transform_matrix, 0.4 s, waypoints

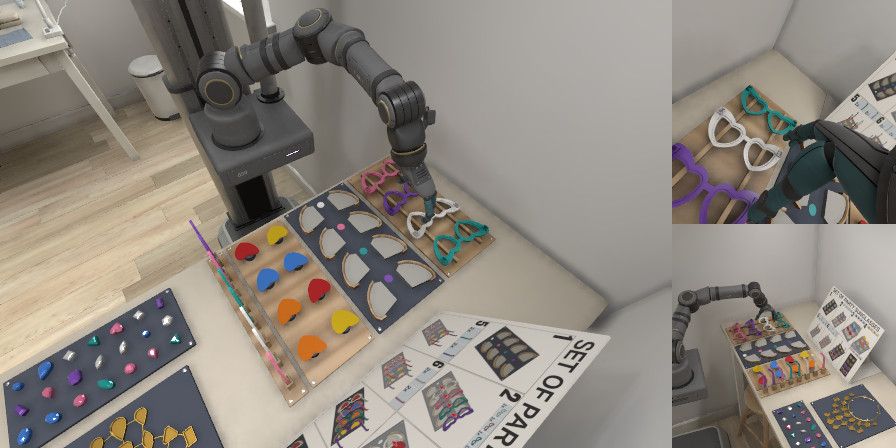R 548 233 915, -25 11 -96, 97 -1 -25, 81, tips 13 -10 103, 20 89 104, 5 90 105. Base. Camera 830 -128 1434, -50 29 -82, 52 85 -2
matrix: 0.038 0.968 -0.250 0.548 0.994 -0.011 0.105 0.233 0.099 -0.253 -0.963 0.915; gripper: 0.081; thumb: 0.013 -0.010 0.103; index: 0.020 0.089 0.104; middle: 0.005 0.090 0.105
base: 0.000 0.000 0.000

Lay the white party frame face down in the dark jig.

matrix: -0.087 0.996 0.002 0.572 0.996 0.087 0.000 0.260 0.000 0.002 -1.000 0.951
